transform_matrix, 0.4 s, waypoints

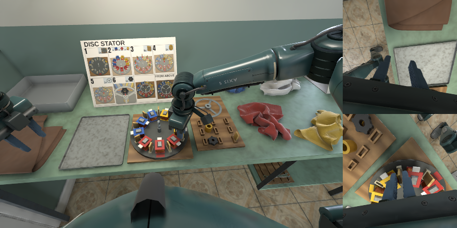R 432 -80 66, 0 -1 -100, -86 52 0, 13. L 393 364 148, 1 0 -100, 93 -37 1, 41. Base. Camera 109 -8 509, 69 -7 -72, -11 -99 0
right matrix: -0.517 -0.856 -0.003 0.432 -0.856 0.517 -0.009 -0.080 0.009 -0.002 -1.000 0.066; gripper: 0.013
left matrix: 0.366 0.931 0.005 0.393 0.931 -0.366 -0.002 0.364 0.000 0.006 -1.000 0.148; gripper: 0.041
base: 0.000 0.000 0.000

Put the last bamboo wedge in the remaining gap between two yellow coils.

right matrix: -0.542 -0.840 -0.003 0.432 -0.840 0.542 -0.006 -0.088 0.006 -0.001 -1.000 0.087
